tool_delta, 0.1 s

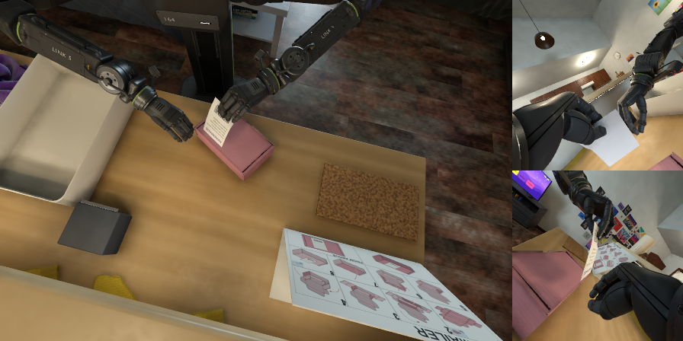R -153 589 299, 34 91 -23, 77 -41 -49, 2, tips 13 32 104, 18 47 105, 4 47 105, -10 48 102, -23 50 92. L -48 514 320, -61 72 -33, 51 68 53, 0, tips 13 -37 104, 18 -45 105, 4 -45 105, -10 -44 101, -23 -42 92. Base. Camera 711, 6 95 31, 100 -6 0

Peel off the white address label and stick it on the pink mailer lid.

R500501501500500500502t500499501i500500500m499501500r500500500l500499500 L499508496499500500500t500489495i499508496m500504498l500500500 B500500500
